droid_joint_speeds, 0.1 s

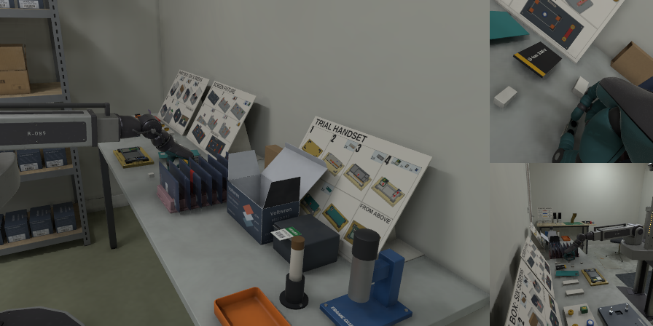R joints -20 85 47 5 -47 0, 641 246 815, -2 9 -100, 94 33 2, 6, tips 18 28 104, 18 64 105, 6 33 81, -8 30 73, -17 31 64. Torso joints 558. Base. Camera 645 -1088 1345, 16 92 -35, 99 -16 2

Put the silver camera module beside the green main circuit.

[0.00, 0.00, 0.000, 0.00, 0.00, 0.00, 0.98, 0.000, 0.000, 0.000, 0.000, 0.000, 0.000, 0.000, 0.000, 0.000, 0.001, -0.003, -0.011, 0.000, 0.000, 0.000, 0.000, 0.000, 0.000, 0.00]
